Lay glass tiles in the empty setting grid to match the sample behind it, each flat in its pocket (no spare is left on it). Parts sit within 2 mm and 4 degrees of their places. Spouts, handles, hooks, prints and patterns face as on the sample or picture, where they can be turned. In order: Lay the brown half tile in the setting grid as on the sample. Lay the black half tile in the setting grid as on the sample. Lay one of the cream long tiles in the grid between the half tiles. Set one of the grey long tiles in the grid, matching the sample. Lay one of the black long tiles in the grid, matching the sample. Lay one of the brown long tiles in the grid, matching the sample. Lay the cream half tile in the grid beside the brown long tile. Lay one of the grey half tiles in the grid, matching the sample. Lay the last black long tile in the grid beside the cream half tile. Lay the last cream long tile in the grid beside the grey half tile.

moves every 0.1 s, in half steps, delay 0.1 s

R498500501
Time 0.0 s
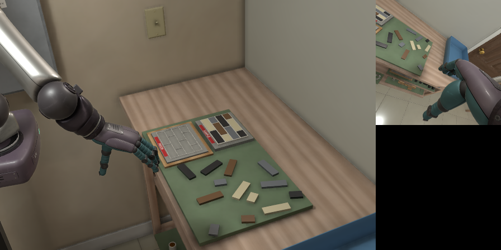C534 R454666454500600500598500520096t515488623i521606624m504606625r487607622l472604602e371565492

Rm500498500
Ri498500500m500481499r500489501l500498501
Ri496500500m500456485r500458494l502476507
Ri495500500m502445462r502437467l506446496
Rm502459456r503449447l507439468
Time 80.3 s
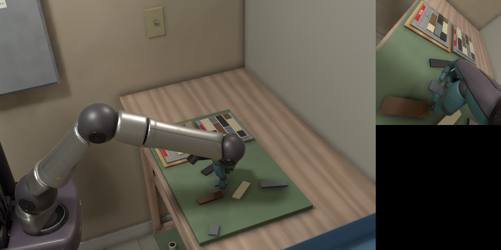C534 R509736518500600500488500599017t517524606i517569607m506544574r490540566l479539560e435651479

Ri500498499m500500499r500500499l500500499
R500502500t500499500i500500501m500501500r500501500l500499500
R499508503t500501500i500498500m500500499r500500499l500500499
R499512503t500500501i500500501m500500501r500500501l500500501
R499514503t500501500
R498512501i500501500
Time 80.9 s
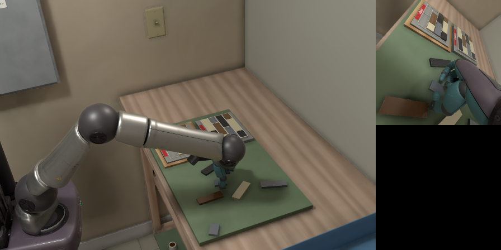C534 R509738518500600500488500599015t517526606i517567608m506544574r490540566l478539559e436652479

hold
hold
Rl500500499
hold
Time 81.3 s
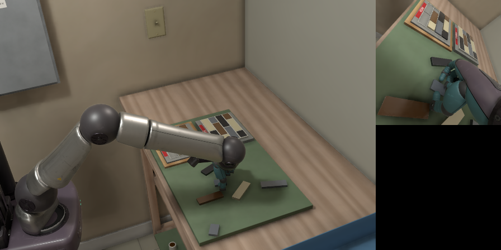C534 R509739518500600500488500599015t517526606i517568608m506544575r490540567l478539560e436652479

hold
Rt500505500i500495500
hold
Ri501495500
Rt500498500i500499500
Rt500500499i500497499m500500499r500500499
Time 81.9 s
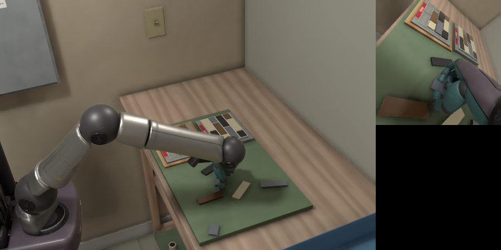C534 R509739518500600500488500599010t517529607i517565608m506544575r490540567l478539559e436652479

Rt501503498i501496498m500500497r500500497l501501498
R497494499t501503499
R497484499502502499500t501504498i501495498m500500497r500500497l501500497
R494472506502510499500t500505498m500500497r500500497l500500498
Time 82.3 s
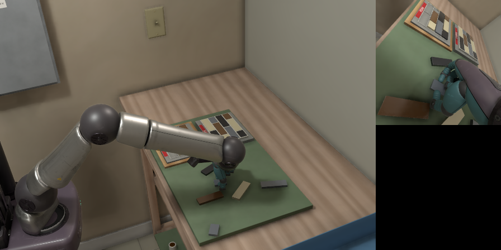C534 R509739518500600500488500599011t518528606i518564608m506544572r490540564l479540557e436652479

R488460516502522499500t500506498i501494498m500500497r500500497l500500498
R477452533502536499500i501493497m500500497r500500497l500500498
R463454557503544498500
R450462578503550498500m500500497r500500497l501501498
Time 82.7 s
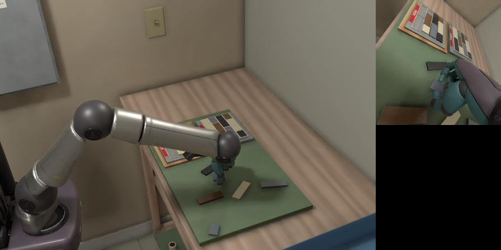C534 R508734520500600501497499600010t518529607i518564608m506544569r490540561l479540555e432648480

R439472596503552498500
R433482606503552498500m500500497r500501498l500501498
R430490610503552498500
R429496610503554498500m500501498r499501498l500501498
